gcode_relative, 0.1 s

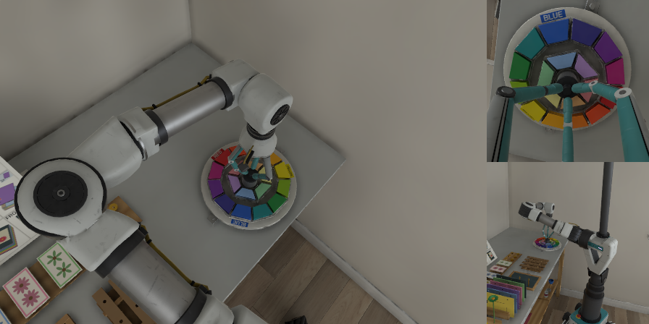R -47 -623 80, 0 0 -100, 31 -95 0, 17, tips 0 -16 198, 12 7 198, -12 7 199. Base. Camera 136 -305 818, -20 -42 -88, -95 31 7

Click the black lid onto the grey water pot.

G91 G1 X2.1 Y1.4 Z22.0 A0.0 B0.0 C0.0 S42.1
M100 (thumb) 0.0 -7.1 0.7
M100 (index) 4.7 3.3 0.8
M100 (middle) -4.7 3.3 0.8
